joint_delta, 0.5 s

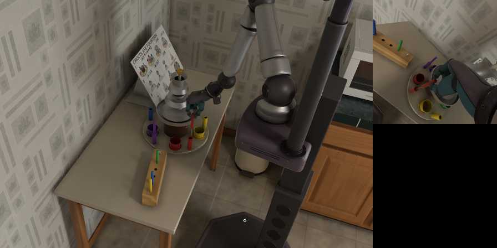R joints 49 53 22 130 -35 -28 -24, 407 -66 224, 4 2 -100, 94 34 4, 1, tips 16 36 124, 17 58 126, 7 45 63, -10 43 56, -22 42 51. Torso joints 895. Base. Camera -116 1192 1398, 30 -68 -67, -89 -46 7

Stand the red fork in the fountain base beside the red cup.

R497533488490496474487499t501509497i501491497m500500500r500500500l501500500 B500500500
